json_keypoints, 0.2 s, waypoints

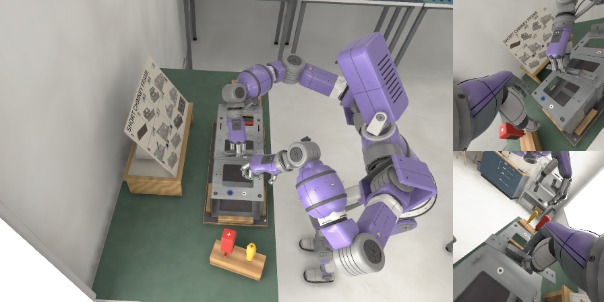R 546 -17 222, -2 11 -99, -14 98 11, 9, tips 15 35 124, 23 58 125, 6 58 125, -10 43 56. L 479 163 316, 2 0 -100, -96 29 -2, 60, tips 15 -9 124, 24 -84 125, 6 -84 125, -10 -40 66. Base. Camera 580 769 1211, 1 -62 -78, -100 -5 3
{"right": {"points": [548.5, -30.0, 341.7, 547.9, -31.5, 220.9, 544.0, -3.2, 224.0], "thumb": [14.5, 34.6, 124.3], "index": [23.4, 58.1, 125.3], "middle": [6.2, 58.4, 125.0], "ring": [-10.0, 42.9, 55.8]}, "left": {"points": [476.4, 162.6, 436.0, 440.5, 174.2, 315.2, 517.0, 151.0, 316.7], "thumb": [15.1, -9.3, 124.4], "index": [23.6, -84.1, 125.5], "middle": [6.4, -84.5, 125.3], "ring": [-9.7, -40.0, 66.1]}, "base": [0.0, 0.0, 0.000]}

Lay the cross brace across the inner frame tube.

{"right": {"points": [545.3, 5.8, 327.9, 544.2, 6.6, 207.5, 543.0, 26.5, 209.3], "thumb": [16.9, 56.5, 116.2], "index": [21.7, 48.1, 121.7], "middle": [5.7, 49.5, 121.1], "ring": [-10.0, 43.0, 55.7]}, "left": {"points": [476.2, 163.0, 436.0, 440.2, 174.6, 315.2, 517.1, 151.2, 316.8], "index": [23.6, -83.9, 125.5], "middle": [6.3, -84.6, 125.4], "ring": [-9.7, -40.0, 66.2]}, "base": [0.1, 0.0, 0.000]}
